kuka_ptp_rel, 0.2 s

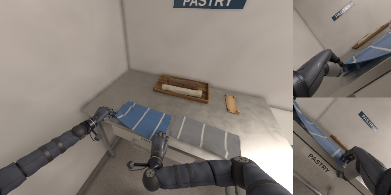R joints 51 12 -108 105 -26 -105 100, 466 17 858, 62 -12 -77, 78 2 62, 37, tips 15 22 124, 21 73 126, 4 73 125, -13 73 122, -27 74 109. L joints 0 55 -21 98 34 5 17, 573 321 897, 68 -25 -69, -65 24 -72, 0, tips 16 -42 124, 17 -51 125, 6 -45 63, -10 -43 56, -22 -42 51. Torso joints 729. Base. Head 11 40. Camera 133 17 1450, 75 15 -64, 20 -98 0

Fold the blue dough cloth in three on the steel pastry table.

R: PTP_REL {A1 -0.13, A2 -0.05, A3 -0.07, A4 0.05, A5 -0.13, A6 -0.16, A7 0.00}
R: GRIP(34.3)
R: SET_middle({middle_x 0.0, middle_y -0.8, middle_z -1.3})
L: PTP_REL {A1 -0.06, A2 0.01, A3 0.06, A4 0.05, A5 0.00, A6 -0.01, A7 -0.01}
L: GRIP(0.1)
